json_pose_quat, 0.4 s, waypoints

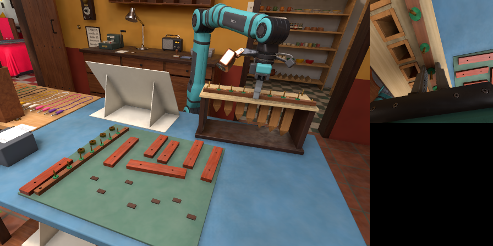R 608 208 996, -1 -2 -100, 96 -26 0, 17. Base. Camera 1351 -55 1248, -88 -1 -47, -3 100 4
{"arm": {"position": [0.608, 0.208, 0.996], "rotation": [0.006, 0.795, 0.606, -0.010], "gripper": 0.017}, "base": [0.000, 0.000, 0.000]}

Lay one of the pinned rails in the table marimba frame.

{"arm": {"position": [0.608, 0.209, 0.994], "rotation": [0.004, 0.796, 0.606, -0.008], "gripper": 0.027}, "base": [0.001, -0.001, 0.000]}
